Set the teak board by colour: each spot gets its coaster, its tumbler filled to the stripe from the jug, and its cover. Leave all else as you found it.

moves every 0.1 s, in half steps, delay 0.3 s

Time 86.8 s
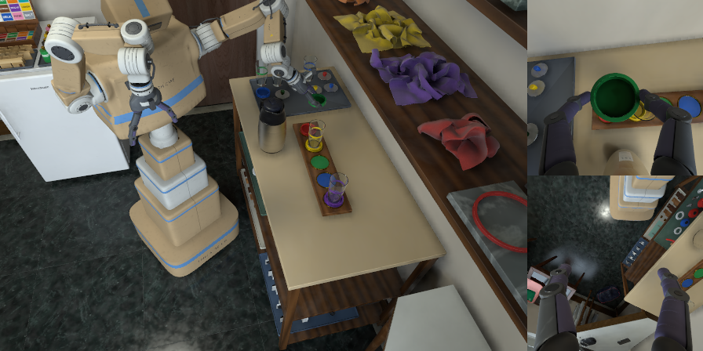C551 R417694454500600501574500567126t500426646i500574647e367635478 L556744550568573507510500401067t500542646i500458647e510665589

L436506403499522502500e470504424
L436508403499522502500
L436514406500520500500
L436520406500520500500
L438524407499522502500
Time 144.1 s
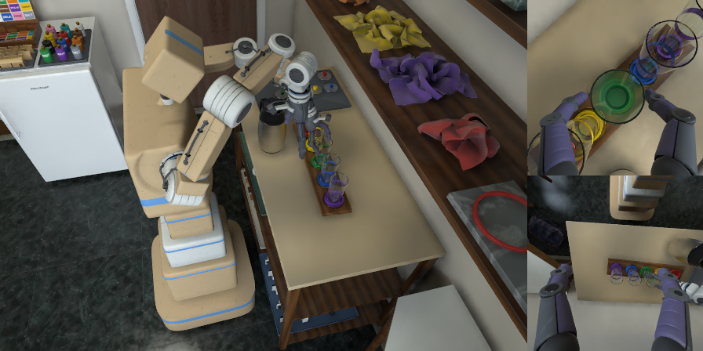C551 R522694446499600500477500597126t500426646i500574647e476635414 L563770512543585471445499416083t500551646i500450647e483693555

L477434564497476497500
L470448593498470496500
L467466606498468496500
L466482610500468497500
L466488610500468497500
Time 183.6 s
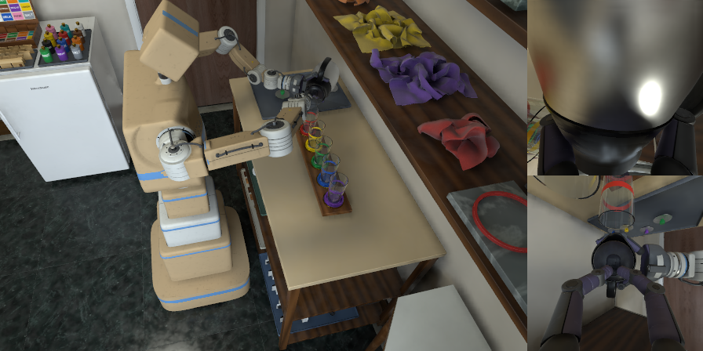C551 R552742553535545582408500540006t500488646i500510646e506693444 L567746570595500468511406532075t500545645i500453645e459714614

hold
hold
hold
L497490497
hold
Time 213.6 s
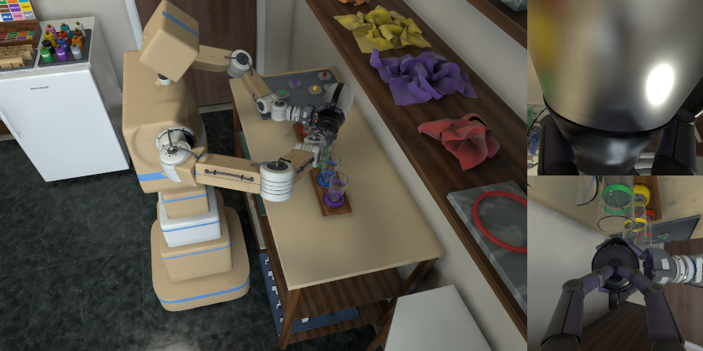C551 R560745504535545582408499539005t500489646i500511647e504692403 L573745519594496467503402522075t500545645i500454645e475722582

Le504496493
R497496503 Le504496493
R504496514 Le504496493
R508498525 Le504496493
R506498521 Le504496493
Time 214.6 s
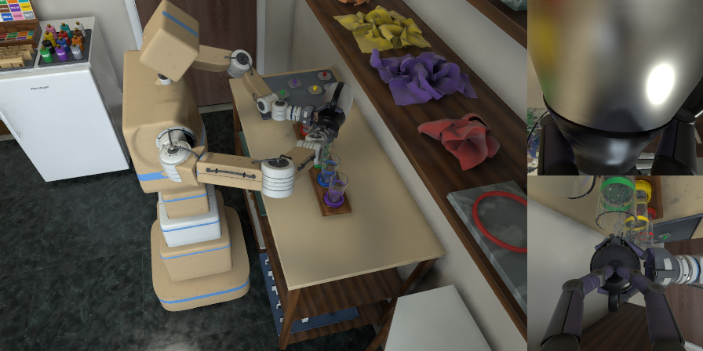C551 R561745507534546582408499539004t500490646i500510646e505692406 L574745520595496468503402522075t500545645i500454645e475722582

R492496485i500501501 Le505496491
R494496492 Le504496493
R496496499 Le504496493
Le504496493
Le504496493
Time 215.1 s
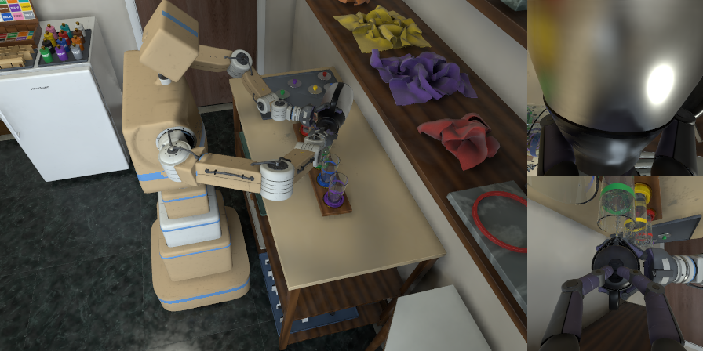C551 R560745505535545582408499539005t500489646i500511646e505692403 L573745519594496467503402522075t500545645i500454645e475722582

Le504496493
Le504496493
Le504496493
Le504496493
Le504496493
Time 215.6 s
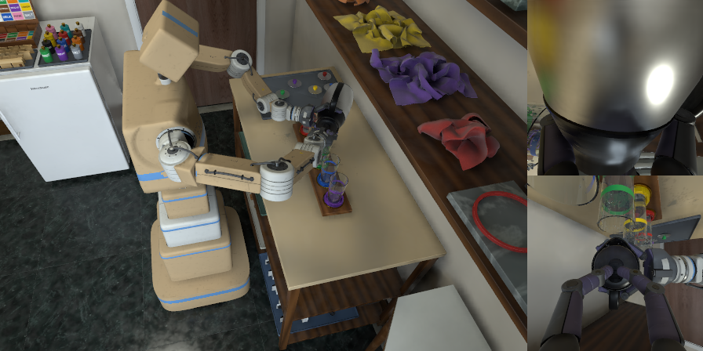C551 R560745504535545582408499539005t500489646i500510647e504692403 L573745519594496467503402522075t500545645i500454645e475722582

Le504496493
Le504496493
Le504496493
Le504496493
Le504496493
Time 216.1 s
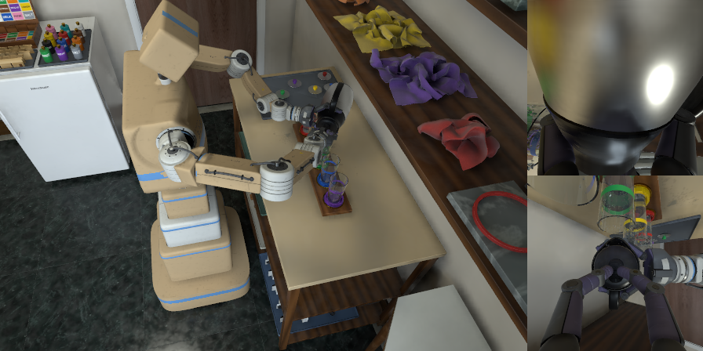C551 R560745504535545582408500539006t500489646i500511647e504692403 L573745519594496467503402522075t500545645i500454645e475722582

Le504496493
Le504496493
Le504496493
Le504496493
Le504496493
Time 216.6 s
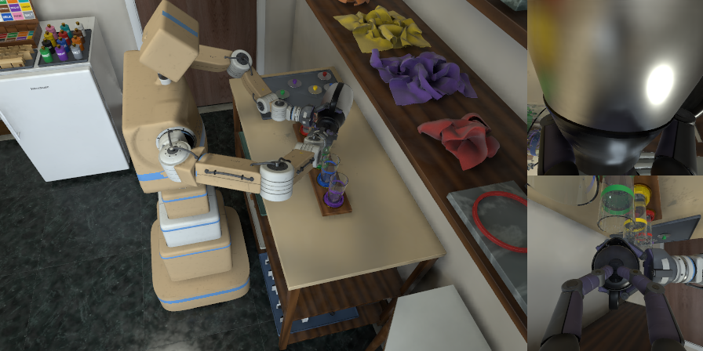C551 R560745504535545582408499539006t500489646i500511647e504692403 L573745519594496467503402522075t500545645i500454645e475722582

Le504496493
Le504496493
Le504496493
Le504496493
Le504496493
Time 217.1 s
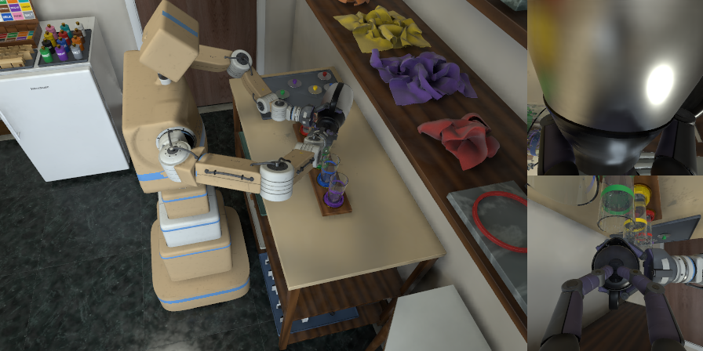C551 R560745504535545582408499539006t500489646i500511647e504692403 L573745519594496467503402522075t500545645i500454645e475722582

Le504496493
Le504496493
Le504496493
Le504496493
R499492507 L501488508e506492500
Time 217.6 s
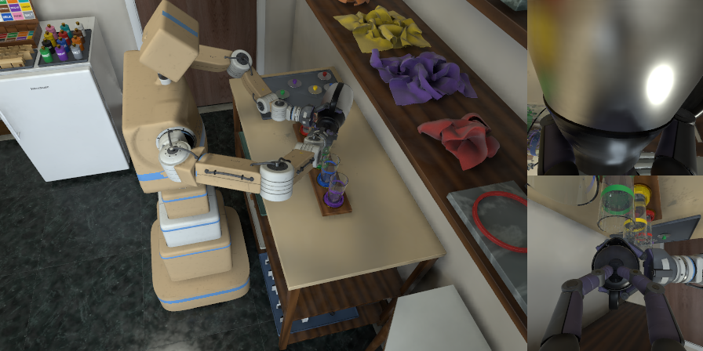C551 R560745504535545582408499539006t500489646i500511647e504692403 L573745519594496467503402522075t500545645i500454645e475722582

R503486521498502499500 L505482522508502499500e505486510
R509480539 L511474539510502498500e503480521
R512476550501504498500 L518470550510504498500e501476527
R516476556500506500500 L521468558510504498500e501476527
R517476560500506500500 L523466562510504498500e499476526
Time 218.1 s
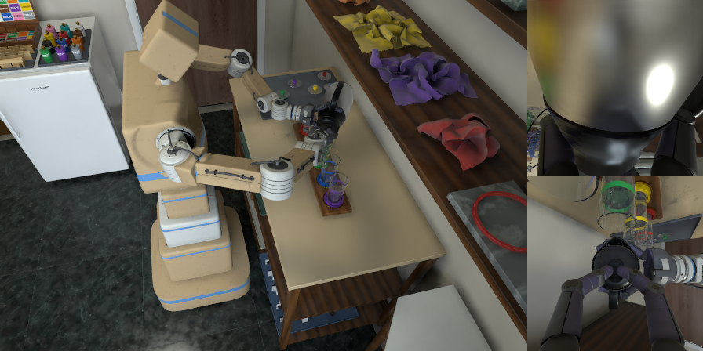C551 R561744506535545582408500540006t500489646i500511647e505691405 L574744521594496467504402522075t500545645i500454645e475721583

R516476564500506500500 L523470565510504498500e499480523
R516482564498506499500 L523476565510506498500e498486517
R516486561500506497500 L523480562510506498500e499492510
R516488558501506498500 L522480561511504496500e502496504
R512492547 L518486550510504498500e504502495
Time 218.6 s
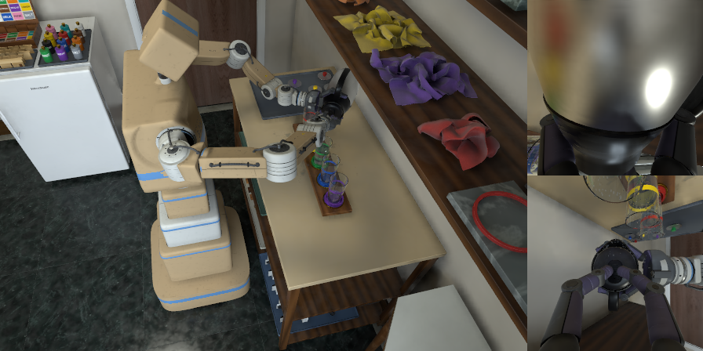C551 R566739521538545580410500543006t500489646i500511647e508689419 L580738535593496463503402520075t500545645i500454645e474716591

R511494539500504500500 L514488541510502498500e505506491
R506496526 L508490528510502498500e506506490
R501496511 L501492511e506504490
Le507502485
R497496495501502498500 Le507502485
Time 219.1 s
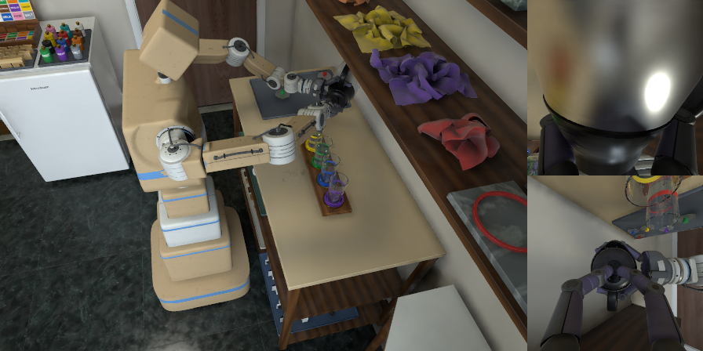C551 R571737535541545579411500546006t500489646i500511647e508690435 L586736550591495459503402517075t500545645i500454645e472715593

Le507502485
Le509502487
Le509502487
L496492499507500498500e508502491
Le508502488
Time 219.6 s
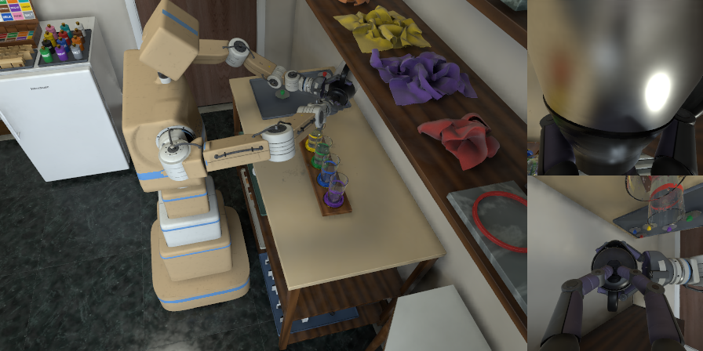C551 R571737537543545578412500548006t500489646i500511647e508691437 L587736552591496459503401517075t500545645i500454645e472716593

hold
hold
hold
hold
hold
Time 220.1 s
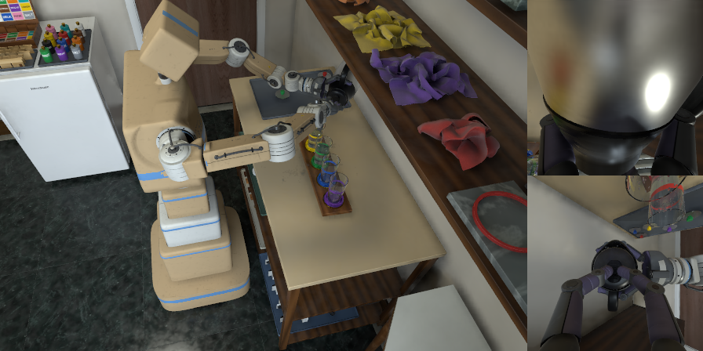C551 R571737537543545578412500548006t500489646i500511647e508691437 L587736552591495459503402517075t500545645i500454645e473716593

B499496502
B497487505
B495477509
B493467512
B491459516
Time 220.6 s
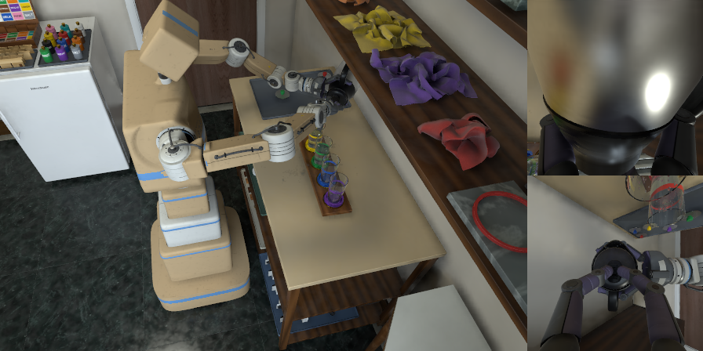C551 R571737537543545578412500548006t500489646i500511647e508691436 L587736552591495459503402517075t500545645i500454645e472716593

B489451519
B487443522
B487438524
B486432526
R497496495 B486430527
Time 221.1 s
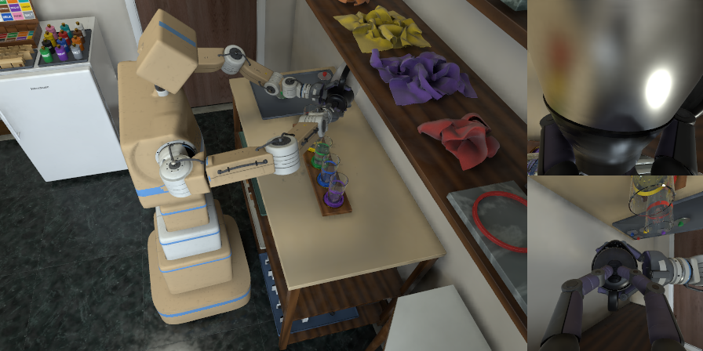C551 R569737526539545580410500543006t500489646i500511647e510691422 L584736541593495463502402517075t500545645i500454645e467716577

B485430527
L496492502 B485429527
B486433525
B486436525
B487440523
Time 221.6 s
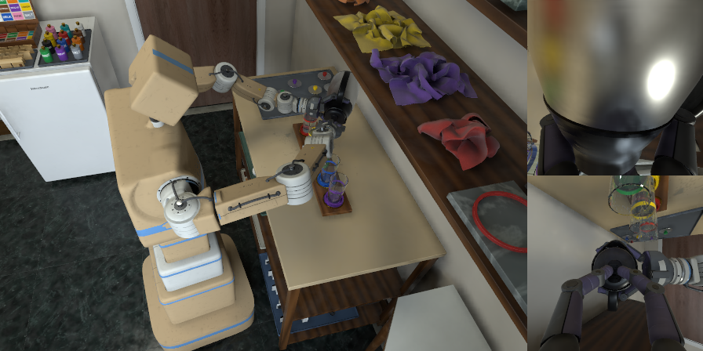C551 R566737504531545584406500535006t500489646i500511647e517691396 L579736521596495472500402517075t500545645i500454645e460716546

B489448520
B490454518
B492463515
B494473510
B496482506
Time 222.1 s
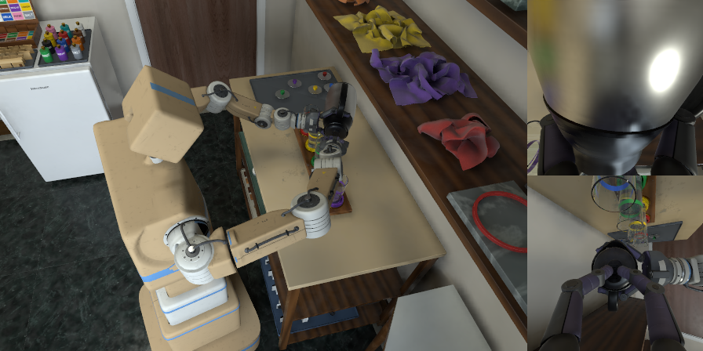C551 R565737484524545586404500527006t500489646i500511647e526691373 L577736502598495480499401517075t500545645i500454645e456716517

hold
hold
hold
hold
hold
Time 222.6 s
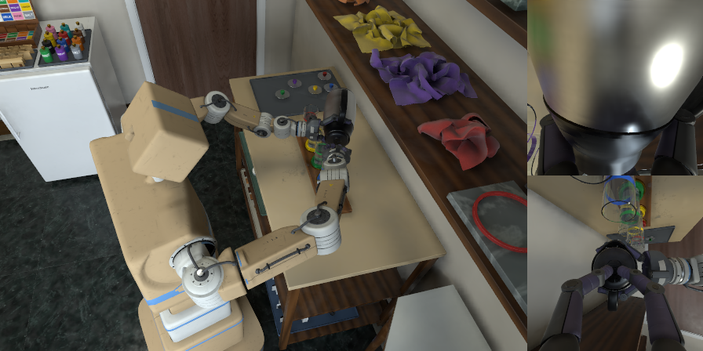C551 R565737476521545587403500523006t500489646i500511647e529691364 L576736494599495484498401517075t500545645i500454645e455716506

hold
L495492496
hold
hold
hold
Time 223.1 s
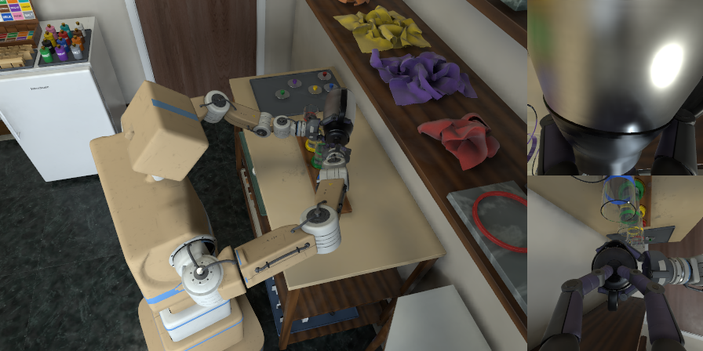C551 R565737476521545587403500523006t500489646i500511647e529691363 L576736495599495484498402517075t500545645i500454645e455716506

hold
hold
hold
hold
hold
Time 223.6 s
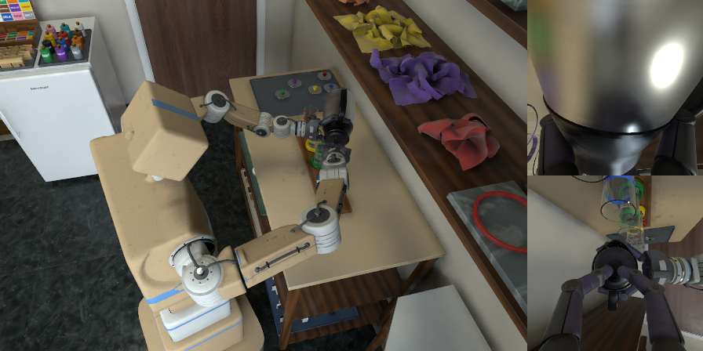C551 R565737477521545587403500523006t500489646i500511647e529691363 L576736495599495484498402517075t500545645i500454645e455716506

hold
hold
hold
hold
hold
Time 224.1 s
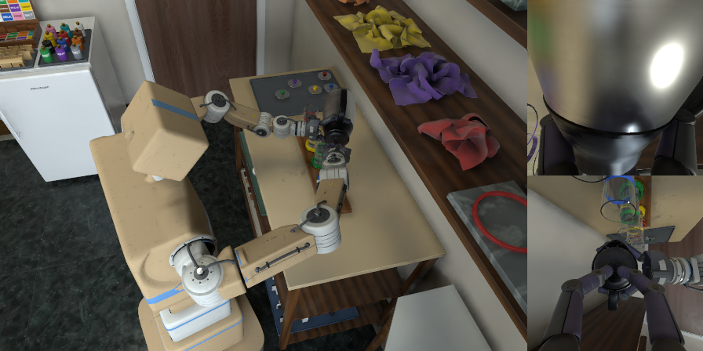C551 R565737477521545587403500523006t500489646i500511647e529691363 L576736495599495484498402517075t500545645i500454645e455716506

hold
hold
R496514499 L495508496
R496532505 L495526496
R498542506 L494538498
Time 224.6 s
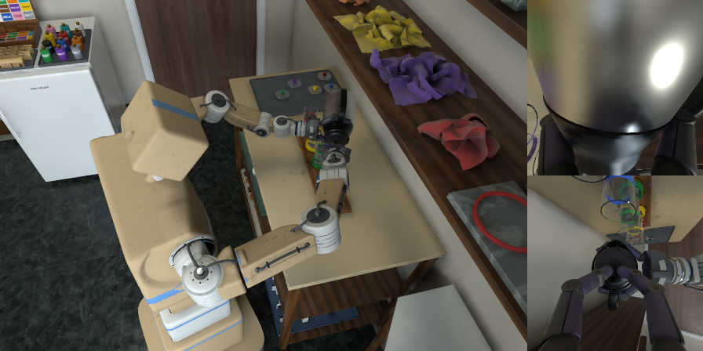C551 R565737477521545587403500523006t500489646i500511647e529691363 L576736495599495484498402517075t500545645i500454645e455716506

R499536504500498500500 L494530498508498499500
R494520500 L495516496
R494506498 L495502496
L495490496
hold
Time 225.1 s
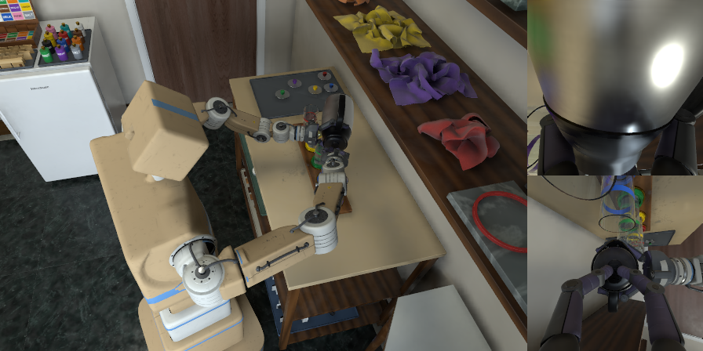C551 R565744478520545587403500523006t500489646i500511647e529696366 L576743495599495484498401517075t500545645i500454645e455722503

hold
hold
hold
R497496495
R499496492 L498490493
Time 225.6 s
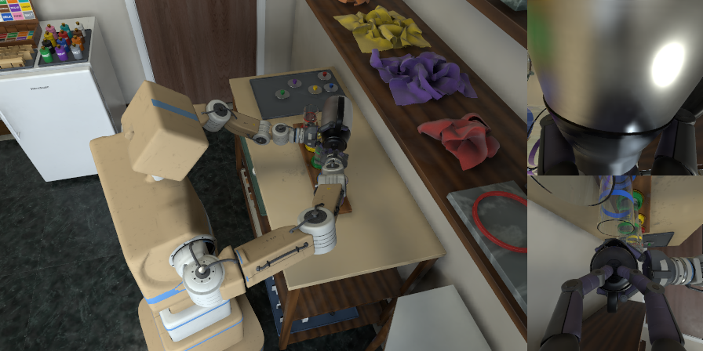C551 R565746478520545587403500522006t500489646i500511647e529697367 L575745495599495484498401517075t500545645i500454645e455723502

R499496492
hold
hold
hold
hold
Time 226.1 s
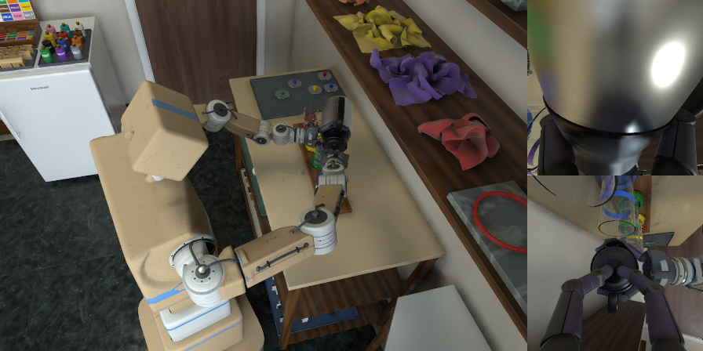C551 R565746478520545587403500522006t500489646i500511647e529697366 L576745495599495484498401517075t500545645i500454645e456723502

hold
hold
hold
hold
hold
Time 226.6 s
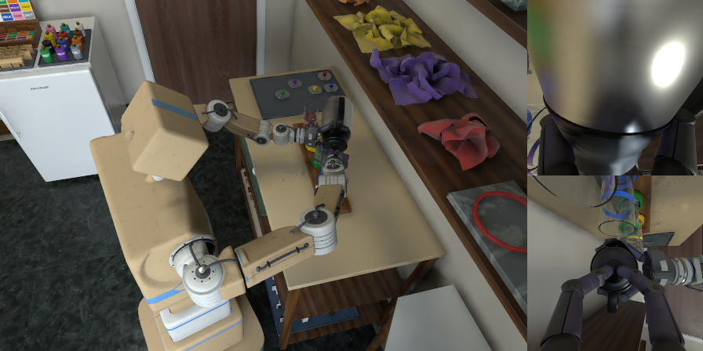C551 R565746478520545587403500522006t500489646i500511647e529697366 L576745495599495484498401517075t500545645i500454645e456723502

hold
hold
hold
R501494508
R501494520
